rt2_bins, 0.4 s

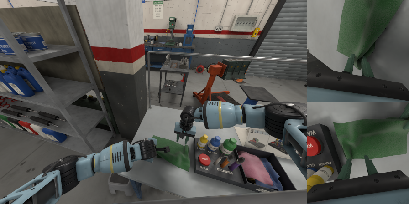R 436 -197 880, -10 3 -99, 32 95 0, 39. L 413 -19 838, 45 -13 -88, -84 27 -47, 21. Base. Camera 96 -5 1455, 79 -4 -62, -5 -100 0

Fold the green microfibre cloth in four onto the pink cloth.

0 128 128 128 128 128 128 165 128 128 128 128 128 128 233 128 128 128
